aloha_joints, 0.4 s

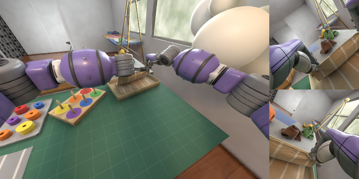R joints 122 28 -79 67 -127 38 -147, 794 -84 111, 42 14 -90, 85 29 44, 0, tips 15 40 125, 22 48 125, 4 50 126, -12 46 122. L joints 130 25 -93 95 29 -88 91, 692 79 111, 42 14 -90, -85 -29 -44, 0, tips 14 -39 125, 22 -50 126, 7 -50 126, -12 -47 122. Torso joints 247. Base. Head 0 37. Camera 219 0 362, 80 0 -60, 0 -100 0
[2.273, 0.432, -1.626, 1.661, 0.514, -1.540, 1.592, 0.00, 0.014, -0.039, 0.125, 0.022, -0.050, 0.126, 0.007, -0.050, 0.126, -0.012, -0.047, 0.122, 2.124, 0.482, -1.374, 1.169, -2.214, 0.662, -2.569, 0.00, 0.015, 0.040, 0.125, 0.022, 0.048, 0.125, 0.004, 0.050, 0.126, -0.012, 0.046, 0.122, 0.247, 0.000, 0.000, 0.000, 0.000, 0.649]

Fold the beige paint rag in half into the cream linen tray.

[2.241, 0.410, -1.611, 1.677, 0.540, -1.593, 1.626, 0.00, 0.020, -0.079, 0.105, 0.018, -0.026, 0.114, 0.005, -0.040, 0.120, -0.012, -0.048, 0.122, 2.112, 0.532, -1.388, 1.239, -2.184, 0.707, -2.578, 0.00, 0.020, 0.078, 0.104, 0.018, 0.026, 0.113, 0.006, 0.036, 0.118, -0.012, 0.046, 0.122, 0.247, 0.000, 0.000, 0.000, 0.002, 0.649]
